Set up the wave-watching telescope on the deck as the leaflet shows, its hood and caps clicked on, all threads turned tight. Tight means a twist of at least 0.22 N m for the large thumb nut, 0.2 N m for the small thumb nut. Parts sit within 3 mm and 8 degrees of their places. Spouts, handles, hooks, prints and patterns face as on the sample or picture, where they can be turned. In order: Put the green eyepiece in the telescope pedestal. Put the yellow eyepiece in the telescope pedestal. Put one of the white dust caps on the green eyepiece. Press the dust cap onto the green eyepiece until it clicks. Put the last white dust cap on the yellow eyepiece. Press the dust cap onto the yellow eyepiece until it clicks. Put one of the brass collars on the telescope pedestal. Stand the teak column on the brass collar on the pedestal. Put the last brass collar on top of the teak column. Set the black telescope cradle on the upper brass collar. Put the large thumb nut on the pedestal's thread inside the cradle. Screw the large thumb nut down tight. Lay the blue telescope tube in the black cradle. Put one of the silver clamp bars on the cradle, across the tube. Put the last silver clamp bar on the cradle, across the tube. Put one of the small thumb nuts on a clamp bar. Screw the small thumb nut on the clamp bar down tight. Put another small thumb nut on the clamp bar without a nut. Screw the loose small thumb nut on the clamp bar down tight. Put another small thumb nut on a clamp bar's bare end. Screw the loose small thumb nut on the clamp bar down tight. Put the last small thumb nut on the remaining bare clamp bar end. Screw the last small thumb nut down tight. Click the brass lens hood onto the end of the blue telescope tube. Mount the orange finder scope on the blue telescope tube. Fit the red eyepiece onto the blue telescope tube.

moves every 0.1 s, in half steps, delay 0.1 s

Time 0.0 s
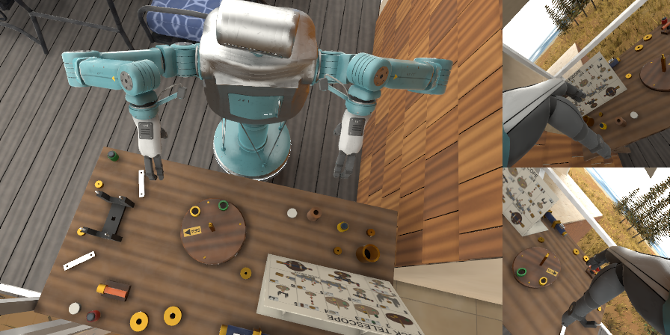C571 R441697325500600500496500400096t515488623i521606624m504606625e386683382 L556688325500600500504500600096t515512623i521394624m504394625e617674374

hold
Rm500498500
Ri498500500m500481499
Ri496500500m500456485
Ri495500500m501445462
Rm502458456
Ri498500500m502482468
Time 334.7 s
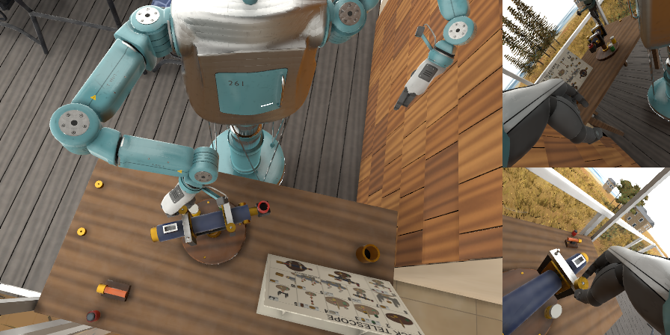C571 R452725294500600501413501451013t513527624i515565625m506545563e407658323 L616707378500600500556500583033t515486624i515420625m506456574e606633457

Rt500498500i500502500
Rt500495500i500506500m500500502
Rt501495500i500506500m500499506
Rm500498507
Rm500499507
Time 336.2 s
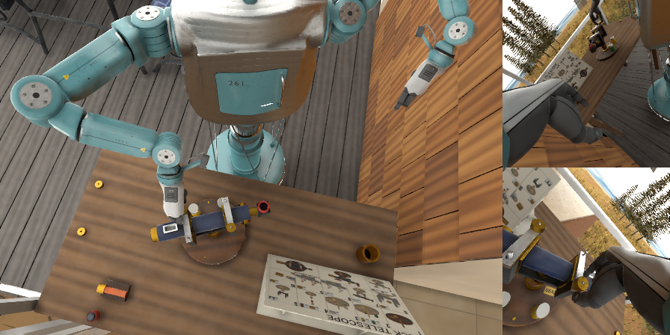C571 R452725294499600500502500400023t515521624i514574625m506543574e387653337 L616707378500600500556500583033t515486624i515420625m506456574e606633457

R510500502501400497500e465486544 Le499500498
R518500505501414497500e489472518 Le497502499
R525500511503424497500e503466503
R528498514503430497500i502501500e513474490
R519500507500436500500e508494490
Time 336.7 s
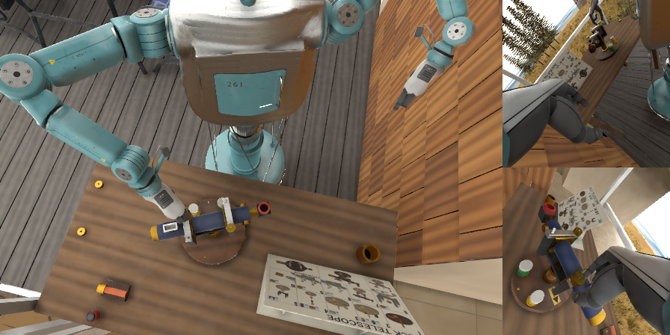C571 R451725294500600500570500429022t515521624i515571625m506543574e378648347 L615707378500600500556500583033t515486624i515420625m506456574e606633457

R501500497500440500500i500501500e501520493
R495504498502442499500e498546495 Le500500500
R499500498502432499500e500558491
R503500501500416500500
R503500503499404498500
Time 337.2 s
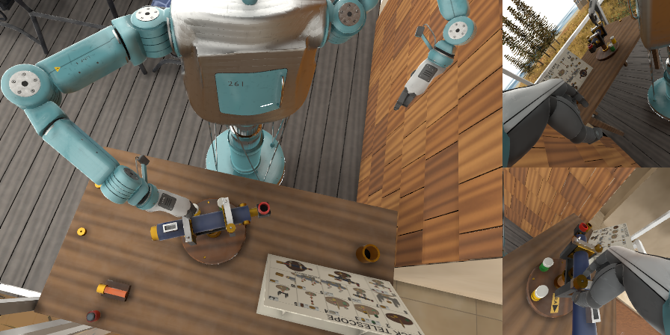C571 R452726294500600501597500477023t515521624i516573625m506544574e379654345 L616707378500600500556500583033t515486624i515420625m506456574e606633457

R502498499499398498500
R500500500500396500500t500505500i500496500
R500500500500394500500t500510500i500491500
R501500502500402500500t500503500i500498500e572506446
R500500500498418501500i499500500
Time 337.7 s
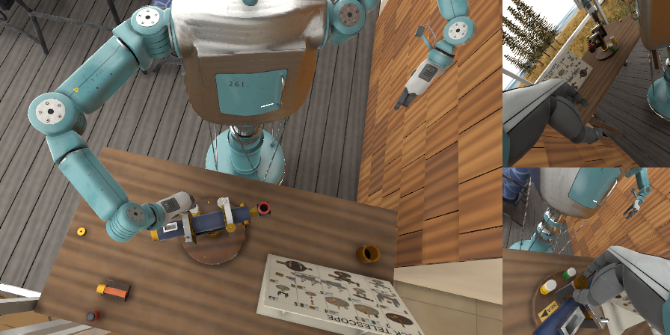C571 R452725294501600500578499563014t515527624i515568625m506544574e392661332 L616707378500600500556500583033t515486624i515420625m506456574e606633457

R499500498498454501500t500503500i500501500
R498502501501506502500t500504500
R498500501501554502500
R498500501498590501500i500496499e432490548
R498500501500608500500t501508498i501490498m500500498
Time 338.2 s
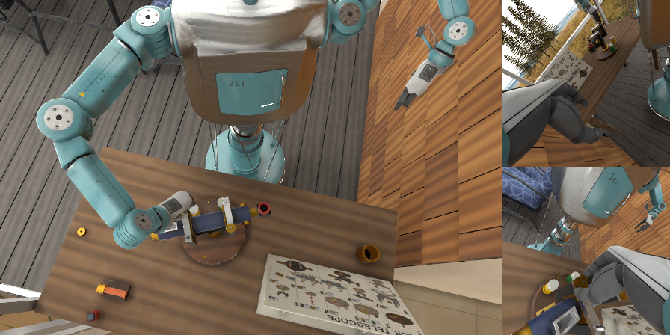C571 R452725294500600500576500565013t515529624i515569625m506544574e397662328 L616707378500600500556500583033t515486624i515420625m506456574e606633457

R498500501500614500500t502514496i502484496m500500497
R500500500500610500500t502516495i502484496m500500497e438482563
R499500498499598498500m500500497e455470551
R499500498499586498500m500500497
R500500500499578498500m500500497
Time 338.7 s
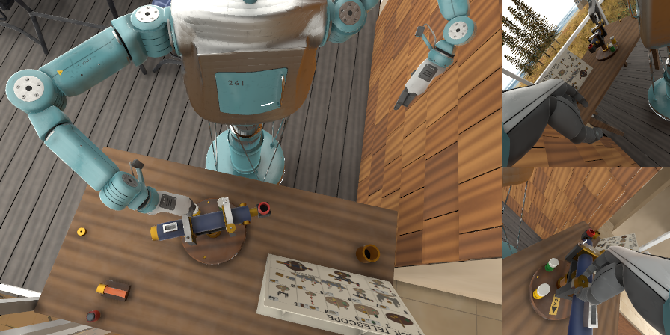C571 R452726294500600500598500478009t515530624i516566625m506544570e380657343 L616707378500600500556500583033t515486624i515420625m506456574e606633457

R502500499500572500500m500500497e488476517
R502500499502568499500
R502500499502566499500t502516495m500500497
R502500499500572500500
R501500497500580500500e512508483
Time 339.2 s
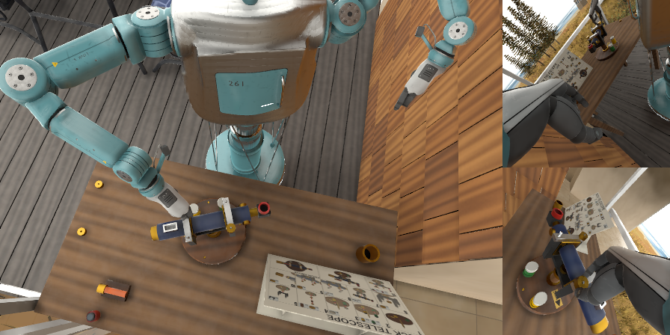C571 R452725295500600501567501426010t514530624i516565625m507544566e377653348 L616707378500600500556500583033t515486624i515420625m506456574e606633457

R501500497500588500500m500501498
R501500497498600501500
R500500496498610501500e562512433
R500500496500616500500 Le501504502
R500498496501618502500e590508422
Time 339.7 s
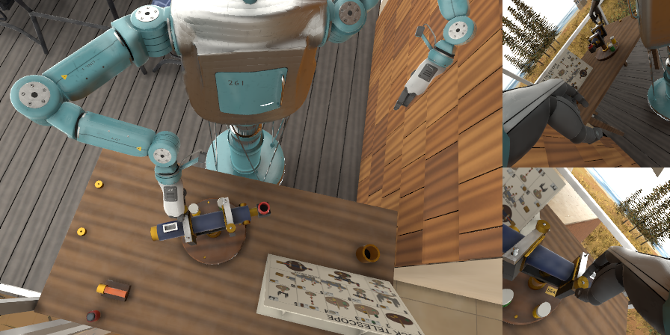C571 R452725295501600500488500401011t513529624i516565625m507545563e384655339 L616707378500600500556500583033t515486624i515420625m506456574e606632457

R501498497501618502500
R501498497502610504500t504511498i501492498e585514444
R501500497502592504500t501503500i500498500e572500459
R501498497501566502500t501500500i500501500e556482473
R499498498501536502500t501499500i500501500
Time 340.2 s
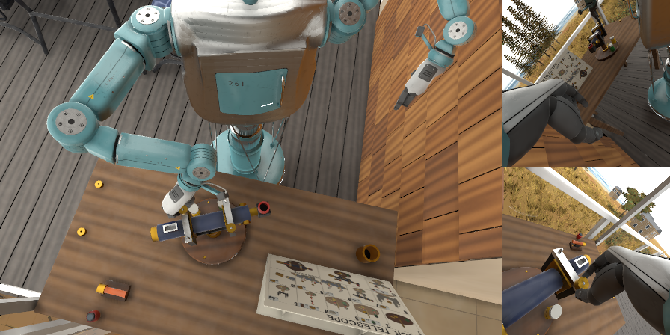C571 R452725294501600500414501448012t512528624i516565625m507545563e405658324 L616707378500600500556500583033t515486624i515420625m506456574e606633457

Rt501498500i500502500
Ri500503500
Rt502494500i500506500m500499503
Rt503494499m500500506
Rm500498507
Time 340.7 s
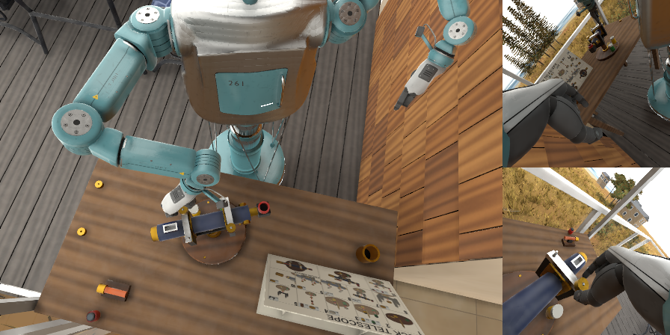C571 R452725294500600500410500457019t513523625i516570625m507544565e408656322 L616707378500600500556500583033t515486624i515420625m506456574e606633457

Rt501499500m500500506
R501500502500490500500m500500505
R501500502500474500500
R500500500500446500500m500500502e470486516
R499500498500418500500
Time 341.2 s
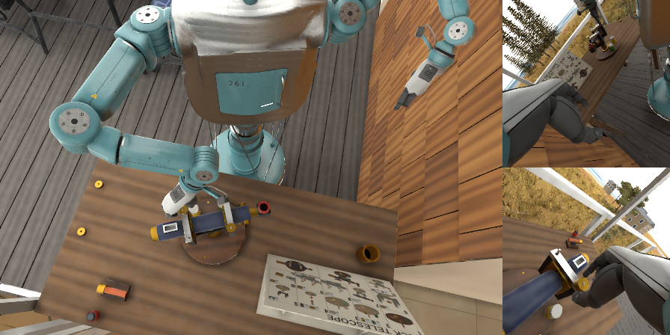C571 R452725294500600500416500446022t515521624i516572625m507544573e407656322 L616707378500600500556500583033t515486624i515420625m506456574e606633457

R500500500499402498500e431478542
R498500501499396498500
R498500501500396500500
R500500500500396500500m500500501e421496568
R500500500500394500500
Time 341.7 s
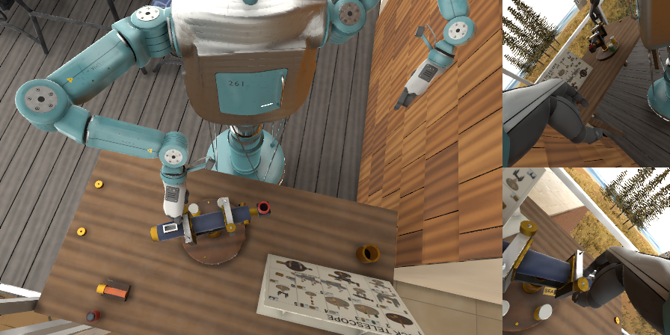C571 R452725294500600500488500401022t515521624i516572625m507543574e390652334 L616707378500600500556500583033t515486624i515420625m506456574e606633457

R501500502499394498500e446490560
R498500501501408497500
R499500498501424497500i499501500e487474521 Le501496497
R499502498500432500500
R501498497500438500500
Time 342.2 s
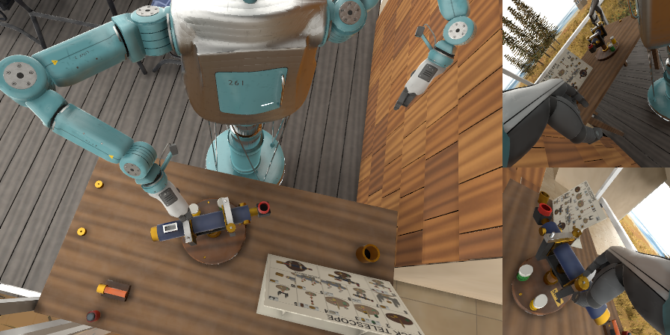C571 R452726295500600501564500423022t515521624i515573625m507543574e379648346 L616707378500600500556500583033t515486624i515420625m506456574e607633457

R499498498500442500500e503498497
R499500498499444498500e498526496
R500502500499444498500e495546498 Le500502500
R500500500500434500500e502558490
R500500500500418500500
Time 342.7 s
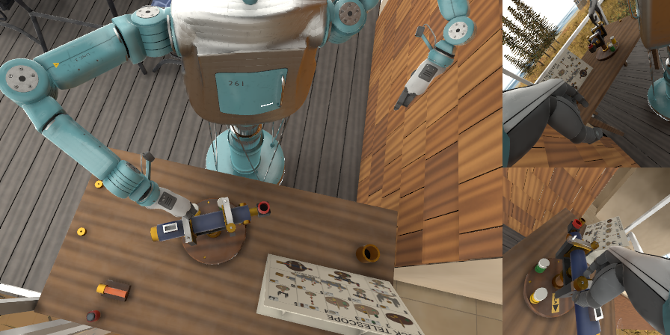C571 R452725294500600500593500464023t515521624i515573625m507543574e379650345 L616707378500600500556500583033t515486624i515420625m506456574e606633457

R501500502500406500500
R503500501499398498500
R502500499499394498500t500505500i500495500
R502500499500394500500t500510500i500490500
R501500502498402501500t501504500i501497500m500500499e573506443
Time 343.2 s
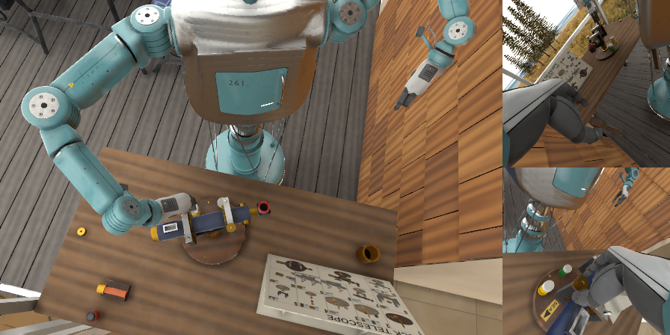C571 R452725294501600500588499547019t515523624i515571625m507543574e389660335 L616707378500600500556500583033t515486624i515420625m506456574e607633457

R501500502498418501500t500501500i500499500m499500500
R498500501498454501500t500501500i500498500
R498500501501506502500t500508498i501490498m500500498
R497500499501554502500t501515496i502485496m500500497
R497500499501590502500t502517495i503483495m500500497e432490548
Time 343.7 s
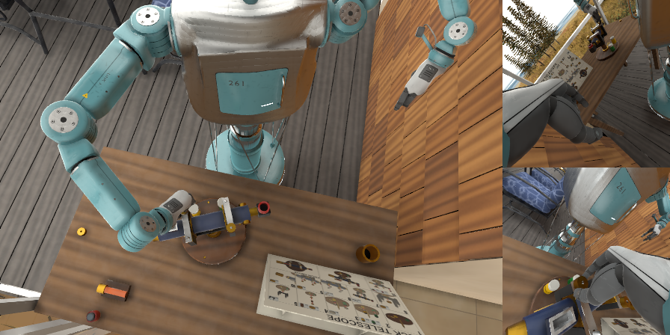C571 R453725294501600500561499579012t515528624i515566625m506543574e399661327 L616707378500600500556500583033t515486624i515420625m506456574e606633457

R498500501498608501500i502484495m500500497
R498500501500616500500i502483495m500500497
R498500501500610500500i502484495m500500497e438480563
R498500501499596498500m500500497
R498500501499584498500e471470537
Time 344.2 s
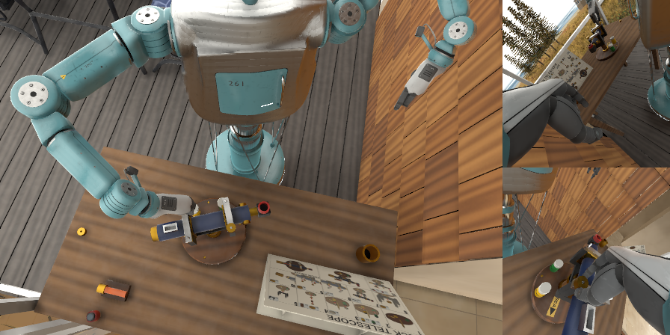C571 R452725294499600500600501494010t514529624i516565625m506544568e383658340 L616707378500600500556500583033t515486624i515420625m506456574e606633457

R498500501499578498500m500500497
R501500502500574500500e484488523
R501500502500570500500t503515496m500500497
R501500502499568498500
R501500502499574498500
